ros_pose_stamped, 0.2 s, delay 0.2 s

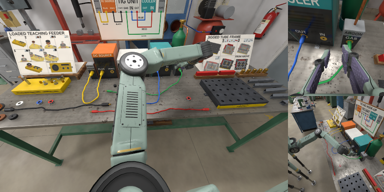R 798 -463 136, 70 -9 -70, -11 -99 3, 30. Base. Camera 234 -25 501, 68 -21 -70, -30 -95 0
pose: {position: {x: 0.7975, y: -0.4632, z: 0.1359}, orientation: {x: 0.922, y: -0.043, z: 0.383, w: 0.033}}
gripper: {position: 0.0297}
base: {forward: 0.0000, left: 0.0000, turn_left: 0.000}

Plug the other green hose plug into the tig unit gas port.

pose: {position: {x: 0.7951, y: -0.3658, z: 0.1366}, orientation: {x: 0.922, y: 0.057, z: 0.383, w: 0.013}}
